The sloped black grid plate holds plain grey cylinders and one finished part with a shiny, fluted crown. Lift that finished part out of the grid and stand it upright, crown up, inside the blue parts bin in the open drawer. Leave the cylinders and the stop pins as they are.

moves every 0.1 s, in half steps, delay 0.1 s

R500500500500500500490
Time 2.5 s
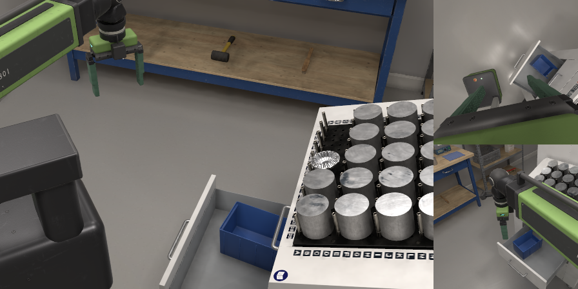C538 R439698560500600500588500547110e428631538

R504500499500502500500
R513500498500506500500
R531500496499512498500
R552500494499518496500
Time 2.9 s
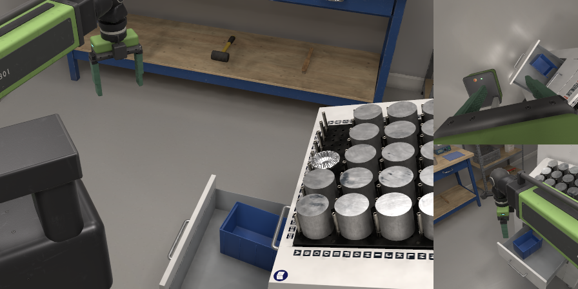C538 R440698560500600500589500545100e428631538

R574500491499526496500
R591500488498534494500
R614500485500542493500
R628500482499546491500
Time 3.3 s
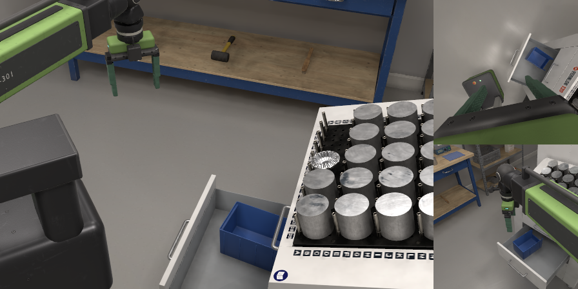C538 R455698558503600499596498527100e440631538

R640498481500552490500
R649498480499554488500
R655498479501556487500
R658498479503558486500
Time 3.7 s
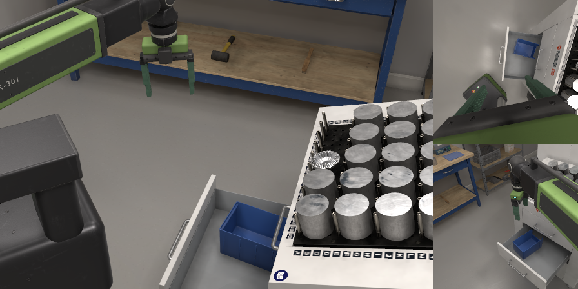C538 R480698555508600497600492496100e459631537

R659496478503558486500
R659496478504558485500
R661496480505558487500
R662496478505558487500
